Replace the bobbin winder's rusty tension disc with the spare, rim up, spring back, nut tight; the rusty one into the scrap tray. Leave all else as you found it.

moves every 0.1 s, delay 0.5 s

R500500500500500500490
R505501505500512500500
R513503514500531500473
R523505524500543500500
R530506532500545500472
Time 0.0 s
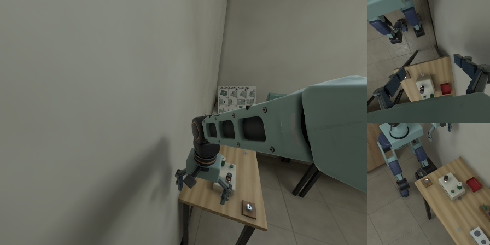C531 R516619316500600500405500531138e540508242

R535506536500545500500
R537507538500545500470
R536507538500545499500
R536508538500545499470
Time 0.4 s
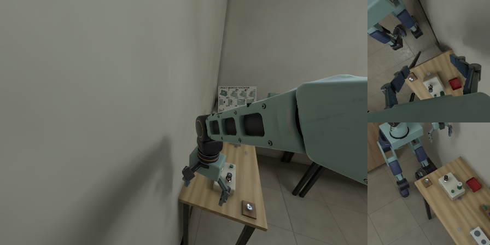C531 R520620320500600500419499559115e541508244

R536509538501545499500
R536511537501545499471
R534515535501546499500
R532521533501546499500
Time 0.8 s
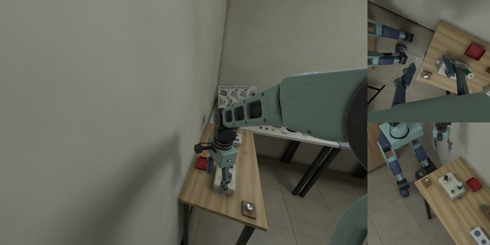C531 R535623336499600499475500597080e542510258

R524523525501545499500
R513523515501545499500
R505516506501533499500
R501507502501515499500
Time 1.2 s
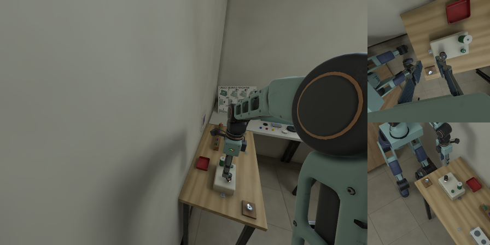C531 R551627353499600499542501591040e545515274

hold
hold
R500501500
R500508501501500500500
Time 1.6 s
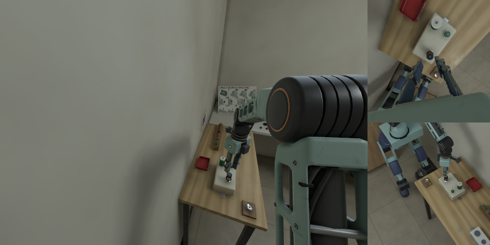C531 R559637362500600499590501545040e546523287

R501515501501500500497
R501518501501500500500
R501518501
R500516501
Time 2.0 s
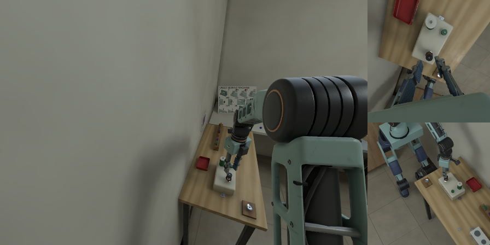C531 R560638362500600500592500538040e545523288

R500512500
R500506500
R500502500
hold
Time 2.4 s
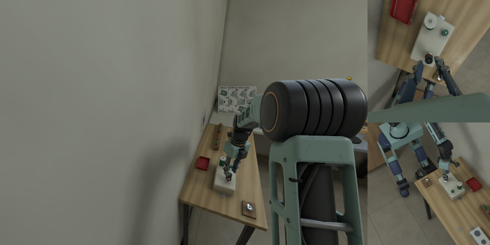C531 R560644363500600501592500538037e545525290

hold
R500500500500500500463
hold
hold
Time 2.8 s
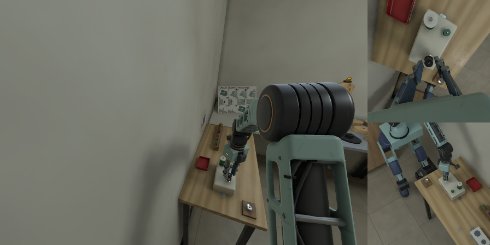C531 R560648363500600501592499538037e545527293

hold
hold
hold
R500500500500488500500
R500500500500466500500
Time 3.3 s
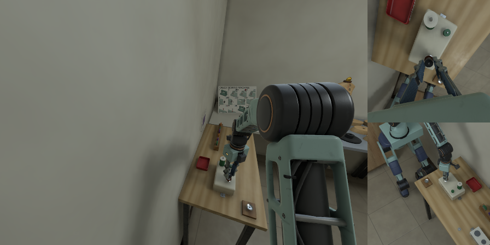C531 R560648363500600501592499538025e545527293

R500500500500449500500
R500500500500445500500
R501500500500445500500
R501500500500445500500
